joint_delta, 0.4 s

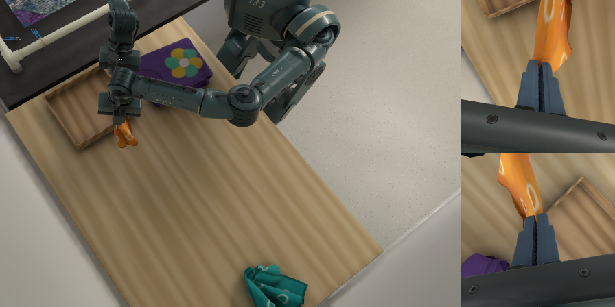R joints 88 31 -80 101 -109 71 12, 540 -35 999, 45 32 -83, 81 -55 22, 2. L joints 99 16 -94 66 97 -80 -74, 592 50 997, 17 -14 -98, -81 54 -21, 3. Torso joints 361. Base. Camera 789 751 2298, -28 -30 -91, -80 60 4

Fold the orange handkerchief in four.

R496563506449552454257502 L507447482484466564653498 T499
